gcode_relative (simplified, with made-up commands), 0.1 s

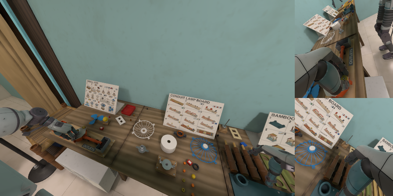R 493 -430 991, -7 0 -100, 100 0 -7, 119, tips 21 -14 152, 30 130 154, 6 130 154. L 323 699 879, 1 1 -100, -41 91 0, 14, tips 22 -41 153, 34 -74 154, 9 -76 154. Base. Camera 129 29 1548, 76 27 -60, 34 -94 0

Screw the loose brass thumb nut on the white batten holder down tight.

T2 G91 G1 X0.3 Y-0.2 Z0.1 A0.1 B0.1 C-9.6 S0.2
T2 M100 (thumb) 0.3 -1.7 -0.5
